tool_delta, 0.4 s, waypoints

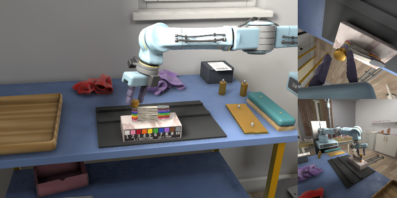R -26 420 942, -25 97 -5, 69 22 69, 38. Camera 547, 0 41 91, 100 -1 0

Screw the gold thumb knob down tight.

R512495499500508413500
